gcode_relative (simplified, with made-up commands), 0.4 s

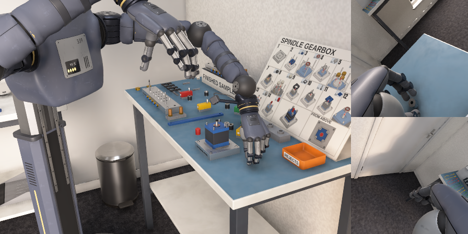R 559 -183 383, 0 0 -100, 100 0 0, 96, tips 15 -12 123, 21 106 124, 4 106 125, -13 107 122, -28 104 102. L 626 154 19, 0 0 -100, -62 78 0, 22, tips 14 -28 124, 24 -65 125, 6 -65 125, -10 -41 63, -22 -40 57. Base. Camera 939 -806 575, -47 80 -38, 87 49 -5

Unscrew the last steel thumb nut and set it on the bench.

T2 G91 G1 X-0.7 Y0.0 Z12.1 A0.0 B0.0 C-0.5 S22.1
T2 M100 (ring) 0.1 0.8 1.9
T2 M100 (little) 0.2 0.0 1.7
